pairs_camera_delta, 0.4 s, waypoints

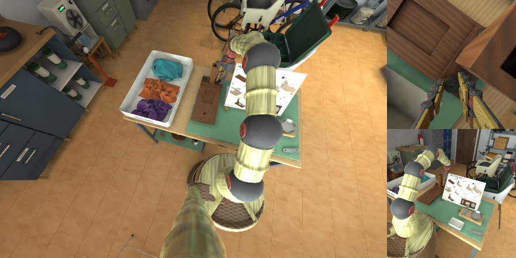R 206 -376 990, -13 40 91, -41 -85 32, 29. Base. Camera 1678, 0 -36 -93

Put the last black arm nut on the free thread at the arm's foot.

position x=+0 y=+0 z=+1 rotation rx=-4.6 ry=+13.7 rz=+30.9 grip=-2 | base forward=+0 left=+0 turn_left=+0.0
